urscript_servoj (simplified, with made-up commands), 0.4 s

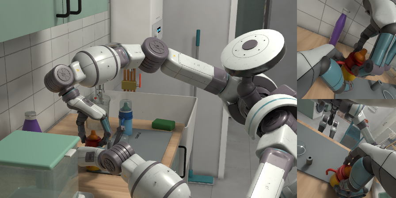R joints 152 -2 -122 52 -17 101 64, 761 132 120, 0 -2 -100, -95 32 -1, 49, tips 21 22 153, 34 91 154, 9 92 154. L joints 83 55 -37 110 89 -48 52, 763 137 48, -9 -85 -53, -100 10 1, 50, tips 22 -22 153, 30 -92 155, 6 -93 155. Torso joints 274. Base. Camera 658 1563 712, -6 -95 -29, -100 6 2
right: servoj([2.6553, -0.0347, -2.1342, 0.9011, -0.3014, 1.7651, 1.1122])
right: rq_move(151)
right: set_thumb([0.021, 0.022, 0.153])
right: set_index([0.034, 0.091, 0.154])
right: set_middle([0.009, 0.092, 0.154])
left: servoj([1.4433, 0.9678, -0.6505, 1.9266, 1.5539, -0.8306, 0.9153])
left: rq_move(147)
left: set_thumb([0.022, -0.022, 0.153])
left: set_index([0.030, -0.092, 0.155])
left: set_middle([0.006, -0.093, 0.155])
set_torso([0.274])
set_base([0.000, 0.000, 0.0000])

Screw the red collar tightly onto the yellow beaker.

right: servoj([2.6323, 0.0306, -2.0483, 0.9604, -0.3449, 1.6781, 1.2660])
right: rq_move(146)
right: set_thumb([0.021, 0.021, 0.153])
right: set_index([0.034, 0.092, 0.155])
right: set_middle([0.009, 0.093, 0.154])
left: servoj([1.4431, 0.9680, -0.6510, 1.9260, 1.5550, -0.8320, 0.9171])
left: rq_move(179)
left: set_thumb([0.025, -0.056, 0.145])
left: set_index([0.030, -0.071, 0.150])
left: set_middle([0.006, -0.080, 0.152])
set_base([0.000, 0.000, 0.0001])
